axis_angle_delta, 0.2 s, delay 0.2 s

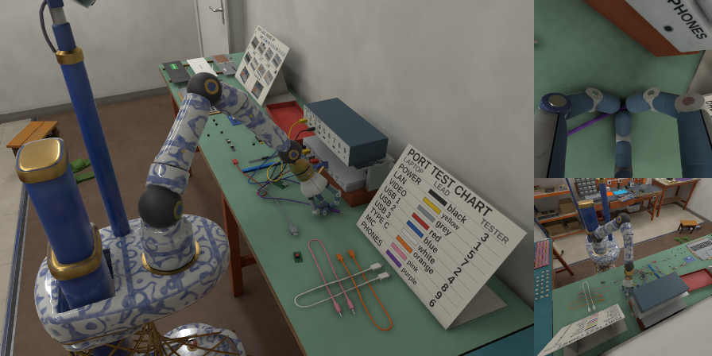R 593 73 806, 46 -25 -85, -4 -96 26, 10, tips 0 -12 133, 11 6 133, -11 7 133. Base. Camera 26 -916 1722, 27 77 -57, 94 -35 -3

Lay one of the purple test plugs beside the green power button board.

position: 0.0 -0.1 -0.2; rotation: -0.78 -0.60 0.19 0.2; gripper: 0.0; thumb: 0.0 0.6 0.0; index: -0.7 -0.3 0.0; middle: 0.4 -0.3 0.0
base: 0.0 0.0 0.0
